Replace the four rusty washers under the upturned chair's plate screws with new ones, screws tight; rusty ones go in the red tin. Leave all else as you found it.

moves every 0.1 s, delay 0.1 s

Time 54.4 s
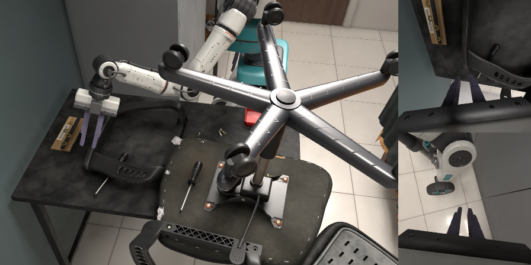C546 R555851714480596480414492551018e575714745 L414745474471590467594532506026e492721524

L477505521509486507500
L479505522509485506500
L480506523510485505500
L480507523510486505500
L481507523510486504500
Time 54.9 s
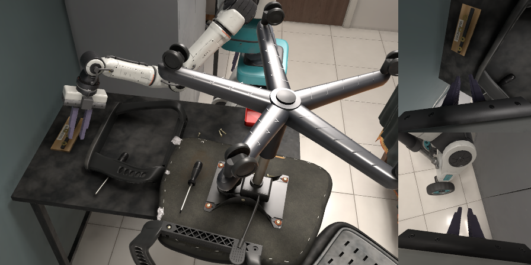C546 R555851714480596480414492551018e575714745 L402748486469592475584539538026e483718533

L482507524511486504500
L483507524511485503500
L484509524510485502500
L485509524510485502500
L486510525510485501500
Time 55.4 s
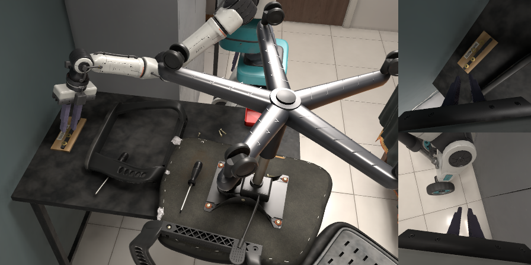C546 R555851714480596480414492551018e575714745 L392752499470594485567532567026e476713541

L488510524510485500500
L489511525510485500500
L490512525510485500500
L491513525509485499500
L493514525509484497500
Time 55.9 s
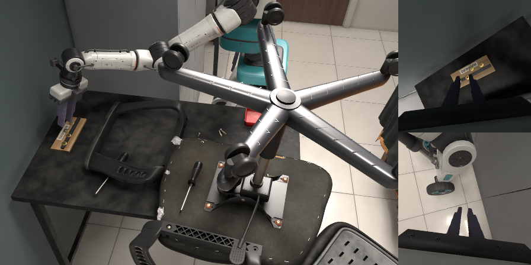C546 R555851714480596480414492551018e575714745 L386759512472596495543517588026e471708547

L496515526509484497500
L497514525508485497500
L499513520507488497500
L500509515505492497500
L500505508502496498500
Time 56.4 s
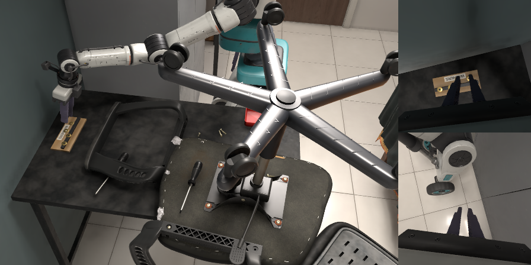C546 R555851714480596480414492551018e575714745 L384766525479598502519502598026e468704550

L500501502
hold
hold
hold
hold
L499505500501499500500
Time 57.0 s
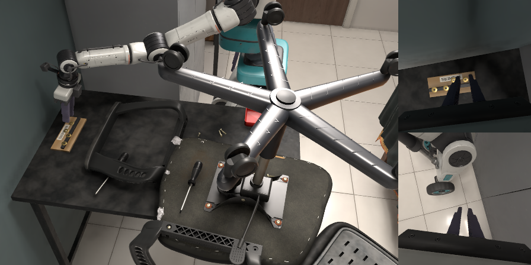C546 R555851714480596480414492551018e575714745 L384767526480598503517501599026e468704550

L498510501
L498508501
hold
L500501500
hold
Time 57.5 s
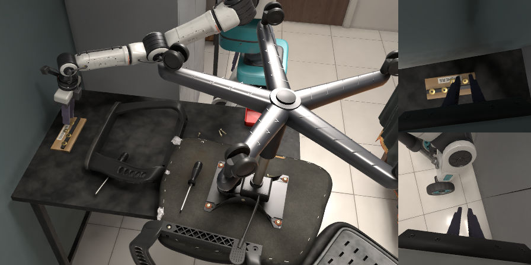C546 R555851714479596480414492551018e575714745 L383770526480598503516500599026e468703549

L500500500
hold
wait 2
L501503500
L501506500
L500506500
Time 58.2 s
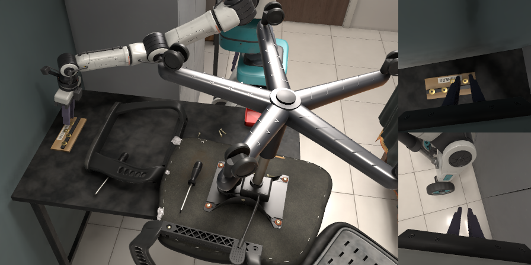C546 R555851714479596480414492551018e575714745 L384771526480598503516500599026e468703549

L500505500
L500504500
L500505500
hold
L500502500
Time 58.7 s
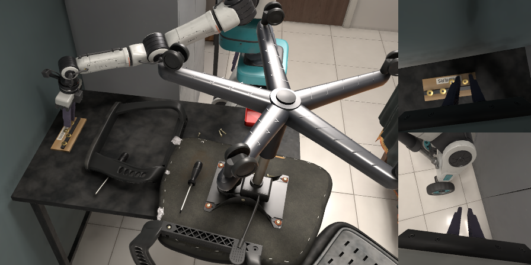C546 R555851714479596480414492551018e575714745 L384773526479598503516500599026e468703549

hold
hold
L500502500500500500490
hold
hold
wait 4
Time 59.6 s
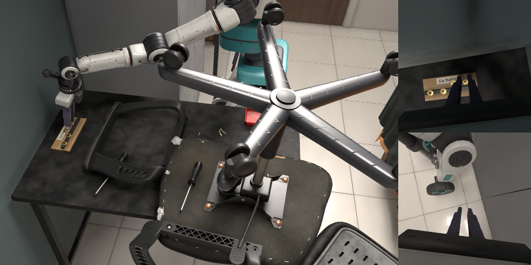C546 R555851714479596480414492551018e575714745 L383773526479598503516500599018e468703549

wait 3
L501501500
L501498500
L500492501
L499485501
L501481499498499502500
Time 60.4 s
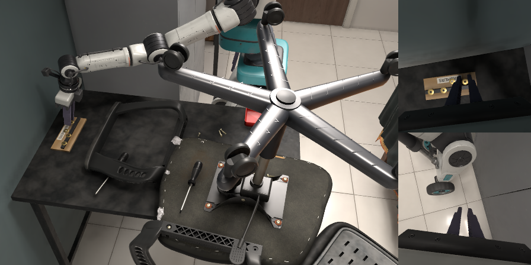C546 R555851714480596480414492551018e575714745 L384771526480598503516500599018e468704549

L506479497494497504500e509524520
L510478496490496505500
L513478494488495507500
L518478492487495510500
L522478490486495512500
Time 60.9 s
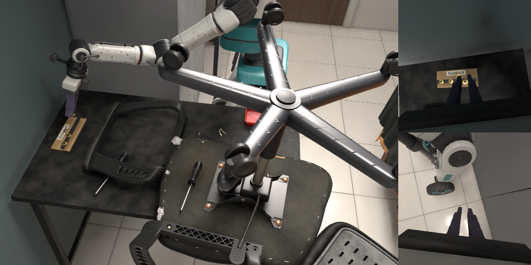C546 R555851714480596480414492551018e575714745 L390758524468593484507519598018e477720561

L528480487485495515500
L534483485485497517500
L540488482486499518500
L544491479487500518500
L545494478490501517500
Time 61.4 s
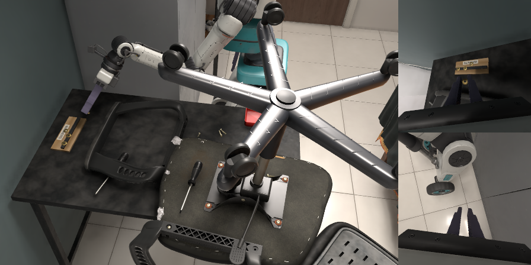C546 R555851714480596480414492551018e575714745 L407750517444574461494542590018e499739566

L546496478492502515500
L546497479494504512500
L546498479495505510500e570507485
L546499479497505508500
L546499479499506505500
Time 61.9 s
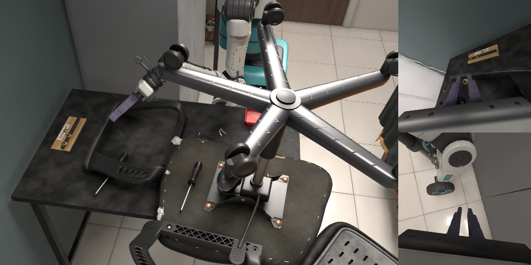C546 R555851714479596480414492551018e575714745 L435747504425551458488551585018e545749561

L546498479500507502500
L546497479502507499500
L546497479504507496500
L546497479505507492500
L547496478507507487500e532469459
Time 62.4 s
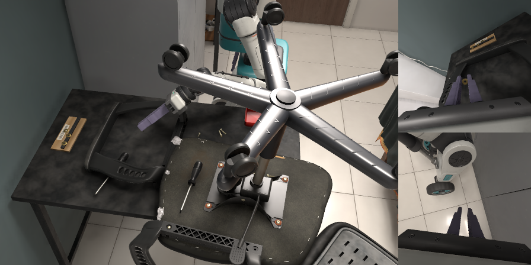C546 R555851714479596480414492551018e575714745 L461746493423556471501548588018e575737544

L546496478508506482500e521467454
L541496480508505479500
L537498482509503477500
L531500484508502475500
L527502486507500475500
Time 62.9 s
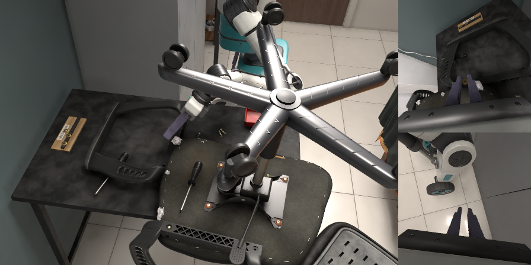C546 R555851714479596480414492551018e575714745 L483744482449585488524528593018e580718518

L523505488506498475500
L520506489505498475500
L516508489504497474500
L514510490503495475500
L510510492502495480500
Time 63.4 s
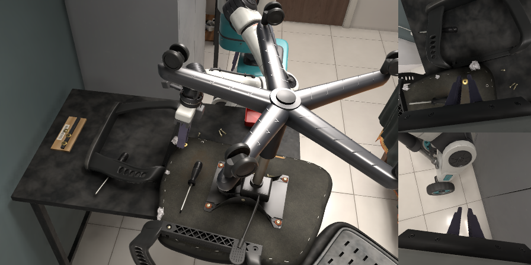C546 R555851714480596480414492551018e575714745 L493747477490599496528507596018e570705501

L507508495501497486500
L503509497500499492500
L501510499
L500509499
L500506500
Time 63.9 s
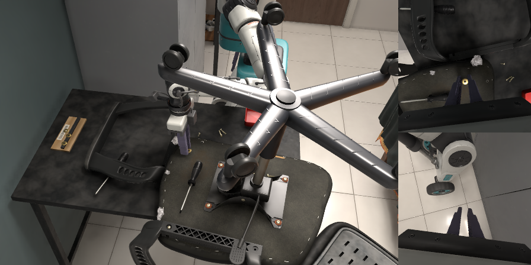C546 R555851714480596480414492551018e575714745 L496752475509600497525500597018e561699495

L499504500
L499502500
L500501500
L500501500
hold
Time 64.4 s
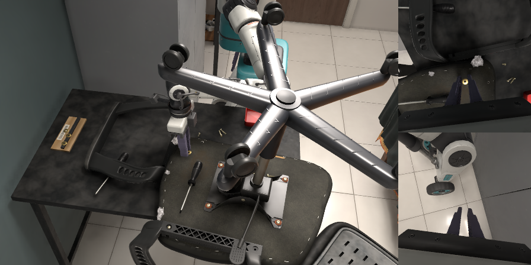C546 R555851714479596480414492551018e575714745 L495754475509600497525501597018e561699495

hold
L500500500500499500508
hold
L500500500500500500500
hold
hold
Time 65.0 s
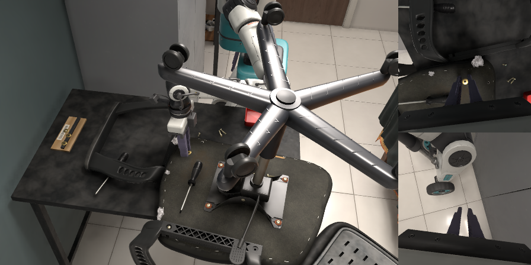C546 R555851714479596480414492551018e575714745 L495754475508600497524501597026e561699495

hold
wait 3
L500497500
L500492500
L500488500
L499486500
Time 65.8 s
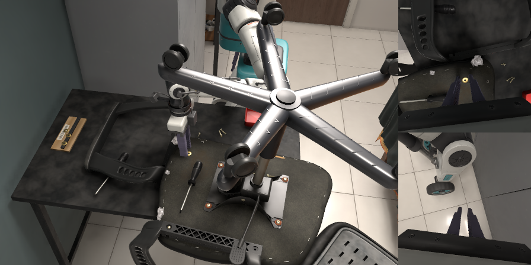C546 R555851714479596480414492551018e575714745 L495751475508600497524501597026e561699495

L490487503499501505500
L480489506499501511500
L471491509499500515500
L463494511499500518500e502510505
L457499512499499519500
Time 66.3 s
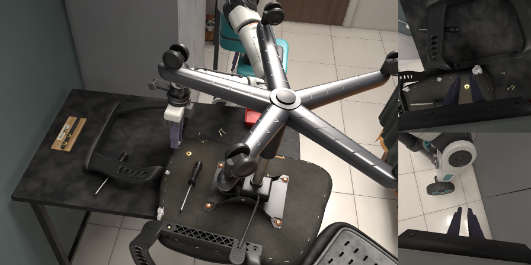C546 R555851714480596480414492551018e575714745 L485745478491599495524507597026e561701496

L453502513499497519500
L449505514500496518500
L446507515501496516500
L445507515501496514500
L446506515502495512500
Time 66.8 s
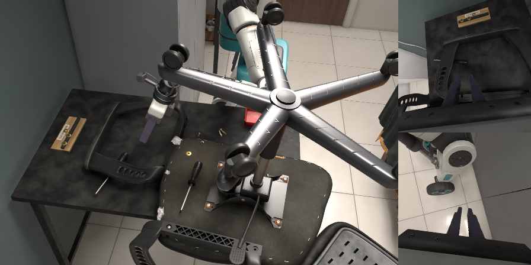C546 R555851714480596480414492551018e575714745 L458747485460591493515514598026e557708498

L447505516502495510500e473499494
L447505516502495508500e468493492
L447504517503495506500
L449503518503495503500
L457502516503496501500
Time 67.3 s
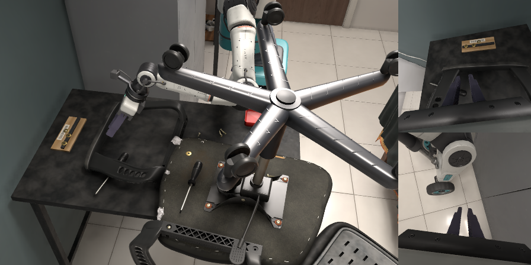C546 R555851714480596480414492551018e575714745 L426750495448585492503511599026e535704493

L465500513503497500500
L469500512502497499500
L472501511502497498500
L474502509502498497500e467509513
L474502510503498496500e466522521
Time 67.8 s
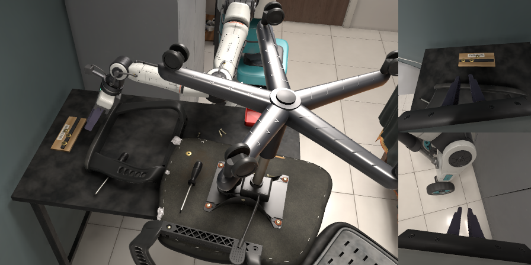C546 R555851714479596480414492551018e575714745 L408751501451587493497507600026e515699494

L473503512503498496500e463527528
L467508517503498494500e453523537
L460514522503497492500e444510544
L460520522502497492500e446499545
L465525520502498493500
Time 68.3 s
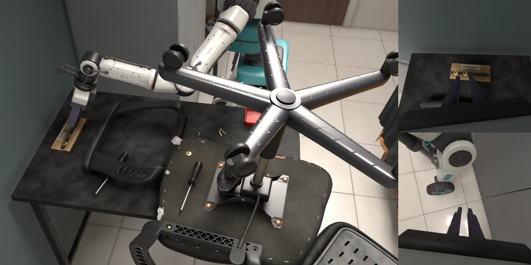C546 R555851714480596480414492551018e575714745 L389757511463593497494501600026e488707515

L473525515502498494500
L481522510501498496500
L490514504
L497506500
hold
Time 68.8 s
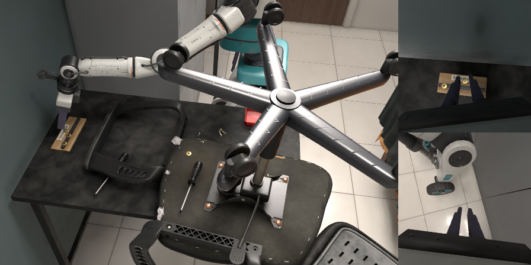C546 R555851714480596480414492551018e575714745 L381766516469595498492499600026e476702528

hold
hold
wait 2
L501500499
hold
hold
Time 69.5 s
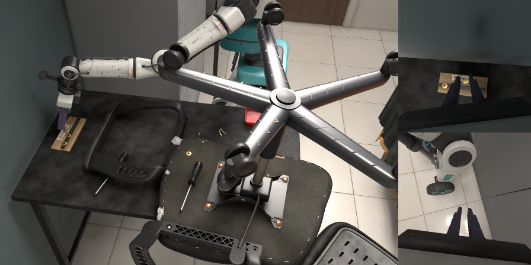C546 R555851714480596480414492551018e575714745 L381766516469595498491499600026e476703528

hold
L500506501499500499500
L500511501499499499500
L500509501
L500504499
hold
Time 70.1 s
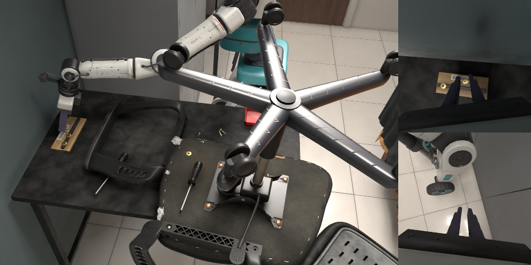C546 R555851714480596480414492551018e575714745 L381770516470595497491500600026e475703529

hold
hold
hold
L500503500
L500505500
L501506501
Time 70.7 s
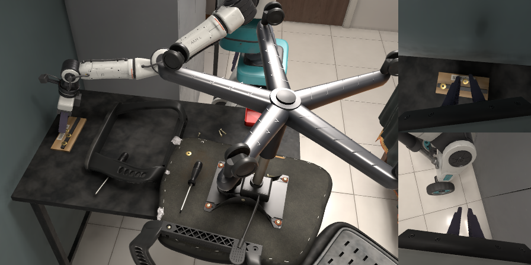C546 R555851714480596480414492551018e575714745 L381771516470595497491500600026e475703530

L501506500
L500505500
L499504500
L500503500
hold
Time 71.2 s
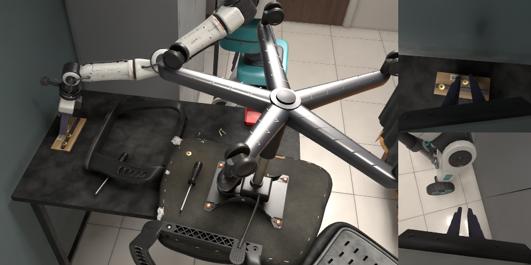C546 R555851714479596480414492551018e575714745 L381773516470595497491500600026e475704530

hold
L500502500500500500490
hold
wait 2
L501503500
hold
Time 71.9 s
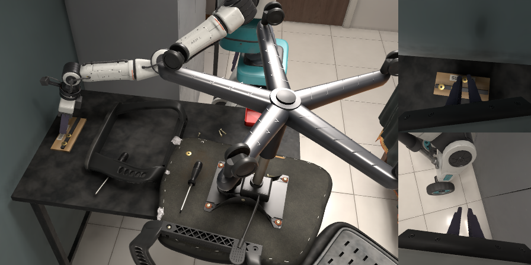C546 R555852714479596480414492551018e575714745 L381773516469595497491500600016e475704530

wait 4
L501501500
L501498500
L500493500
L499486500
L504479498500499501500
L513473496501499503500
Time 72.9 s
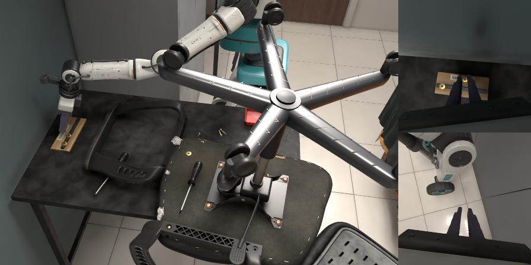C546 R555851714480596480414492551018e575714745 L381769516469595497491500600016e477704527

L522470493502500505500
L530469489503501507500
L536473486502501509500
L540478484501502509500
L541484484501504508500
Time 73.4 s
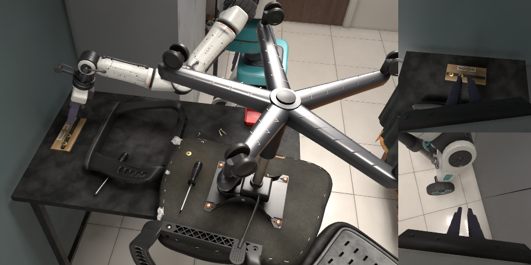C546 R555851714479596480414492551018e575714745 L396753511457590499491497600016e501709506

L540488485501505507500e553500474
L541491485500505506500e550511487
L544494483498505504500e549513493
L546496481498504502500e547511497
L547495481497504500500e543510501
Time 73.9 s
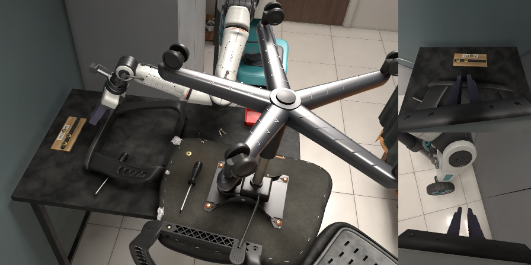C546 R555851714479596480414492551018e575714745 L419747502447585502500498600016e530713498

L548495482497504498500
L548496483497504496500
L549496483497503495500
L550496483497503494500
L550496483497503492500
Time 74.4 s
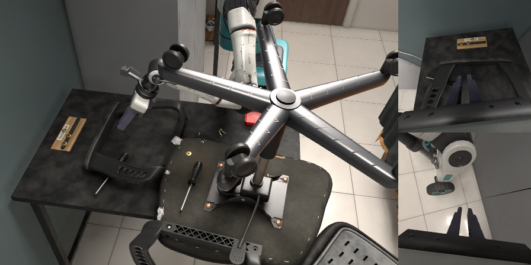C546 R555851714479596480414492551018e575714745 L446744494451587501508503600016e549717501

L551496483497503490500
L551497483496503488500
L552499483496503487500e522486497
L552501482497503486500e526478494
L551503480497503486500e523480496
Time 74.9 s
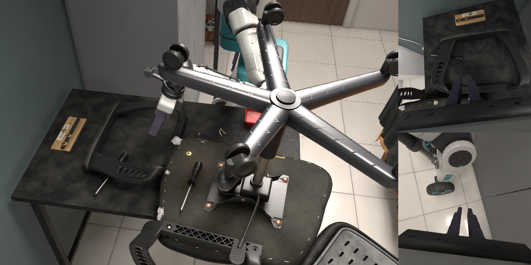C546 R555851714479596480414492551018e575714745 L474742485469595497515508599016e562711501

L550506479497503485500
L549510478498503485500
L544512479498503486500
L533512483498503489500
L521511489498502492500
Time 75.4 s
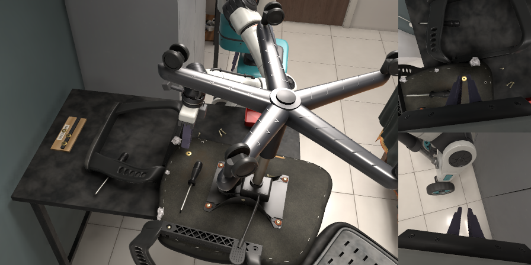C546 R555851714479596480414492551018e575714745 L500747474494600495523507597016e571705502

L510511495
L502510498e500506503
L500508499e498507503
L499506500
L499503500
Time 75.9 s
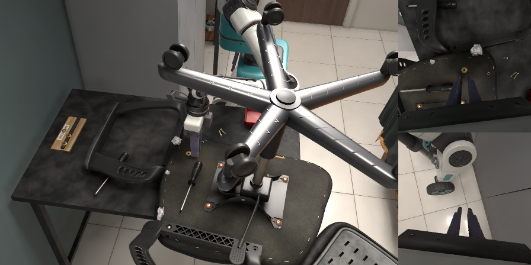C546 R555851714479596480414492551018e575714745 L504752472499600494525506597016e571707503

L500502500
hold
L500501500
hold
hold
L500497500
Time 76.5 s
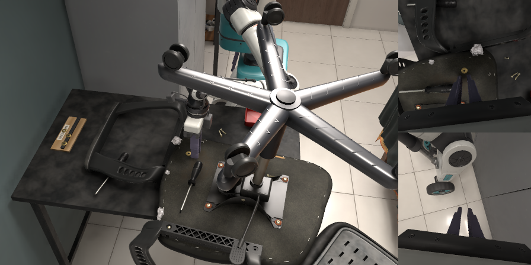C546 R555851714480596480414492551018e575714745 L504753472499600493524507597016e571707503

L499493500
L496486498
L492480496
L484481491
L478485487
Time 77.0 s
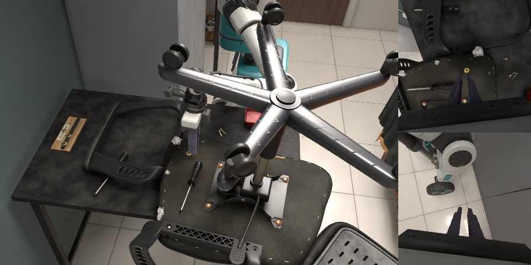C546 R555851714479596480414492551018e575714745 L500745470499600494524507597016e566704499

L479491488
L484496491
L491499495
hold
L500500500
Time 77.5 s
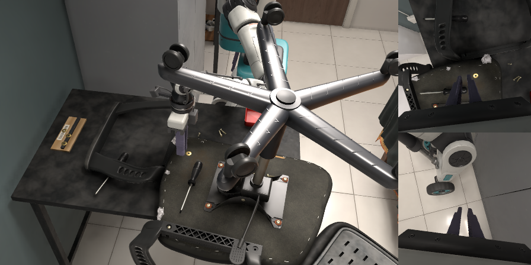C546 R555851714480596480414492551018e575714745 L493743466499600494524506597016e559701495

hold
B500500499
B500500491
B500500477
L499500500 B500500460
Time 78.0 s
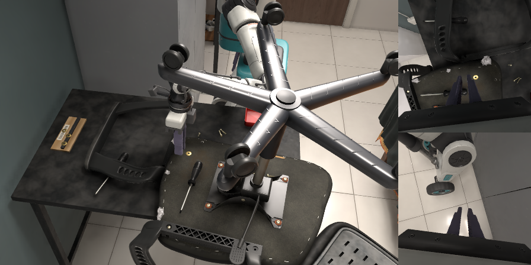C546 R558851714479596480416492553018e579714745 L488743468498600494527507596016e556701495

R501500500 L499500501 B500500447
L499500501 B500500438
L499500501500501500500 B500500434
B500500434
B500500439
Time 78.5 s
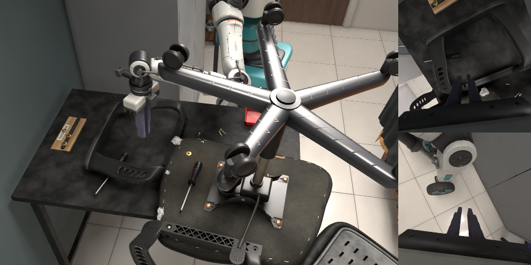C546 R578851712475596485429492570018e601714740 L457743487497600494547507588016e533701498

B500500448
B500500461
L501500499 B500500476
hold
R499500500 L501500498500499500500
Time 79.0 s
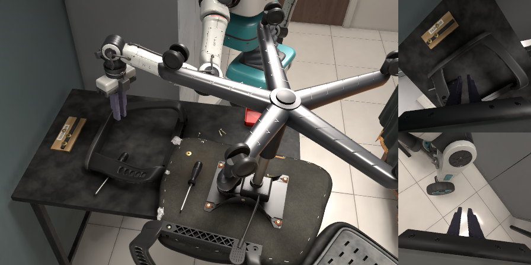C546 R592851709473596489440492580018e622714730 L438743504496600494560507579016e511701505

hold
L500500500
hold
hold
R500500500 L484502501503499504510
L467504503505498509500
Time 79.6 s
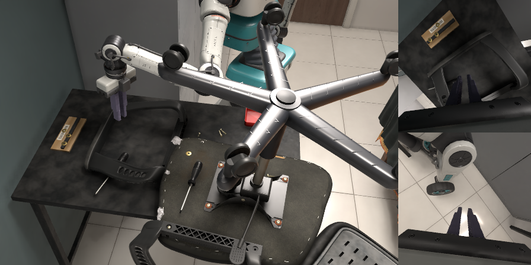C546 R591851709473596489440492580018e621714731 L436743504494600496559507581016e511702505

L457507503506497510500
L453511502506496510500
L453515502505495509500
L454518502503494508500
L456521504502493506500
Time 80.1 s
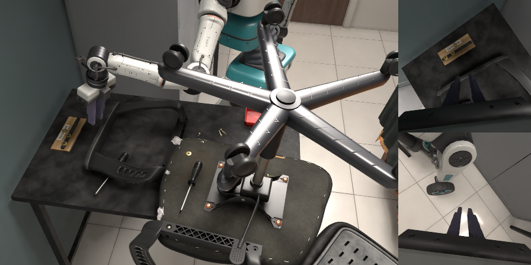C546 R591851709473596489440492580018e621714731 L414749505479598504552507585026e502702507

L458524506502492504500
L460525510501492502500e470487506
L463524513501492500500
L473517511501493498500
L482511509501494498500
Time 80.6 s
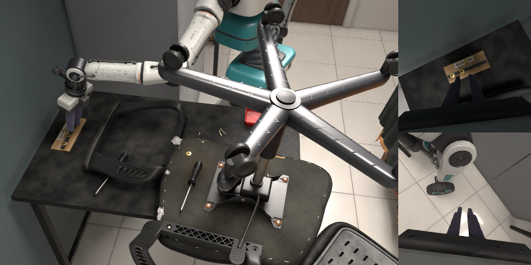C546 R591851709473596489440492580018e621714731 L391762509477597503538506592026e482695511

L485508509501495498500
L486508508501495498500
L486507506500494497500
L488506505500494496500
L488503505501493496500
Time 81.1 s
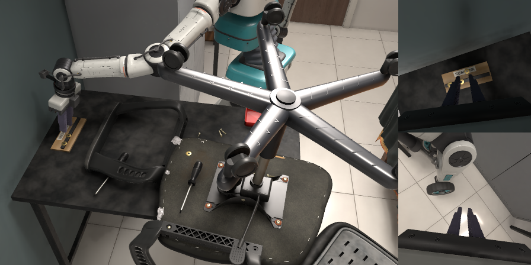C546 R591851709473596489440492580018e621714731 L384766513482598502528503596026e471693519

L489503507501493495500
L489502507500493495500
L491500506500493495500
L495498504500495496500
hold
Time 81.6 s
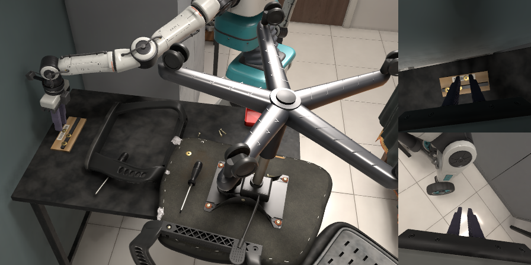C546 R591851709473596489440492580018e621714731 L380767516492600502516500599026e458695532

hold
L500501500
L499505501500501501500
L498510502500502501500
L498509502
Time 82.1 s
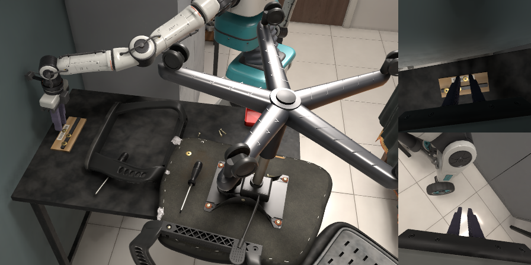C546 R591851709473596489440492580018e621714731 L379769516491600501517500599026e458696533

hold
hold
L500500500
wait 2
L500503500
L500505500
L500506501
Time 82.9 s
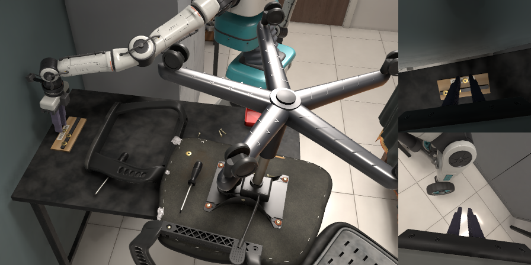C546 R591851709473596489440492580018e621714731 L379771517491600501517500599026e457696534

L500505500
L500505500
L500504500
L500503500
hold
